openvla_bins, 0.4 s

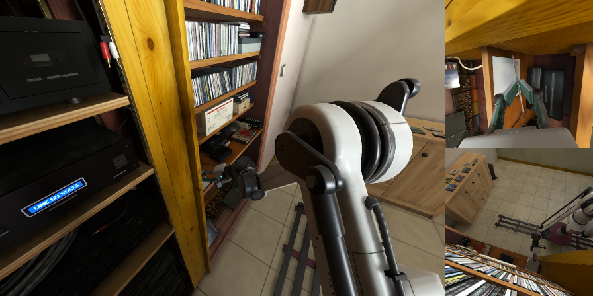R -101 154 808, -82 28 50, -50 -79 -36, 2. Base. Camera 1464, 0 -82 -57

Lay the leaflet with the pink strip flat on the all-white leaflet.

127 142 139 119 148 100 40 128 128 128
